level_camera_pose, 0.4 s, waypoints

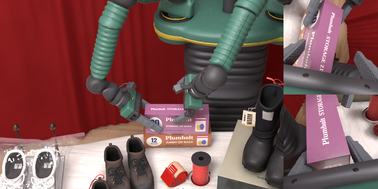R 2 1099 1236, 76 64 -5, -7 0 -100, 66. L 71 1023 1233, -39 79 48, 6 -50 87, 110. Camera 1202, -3 62 78, 100 5 0
R501775559576564495493500400066 L518756558461579548506450587110

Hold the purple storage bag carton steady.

R501775559576564495494500400060 L518756559461579548506450587110
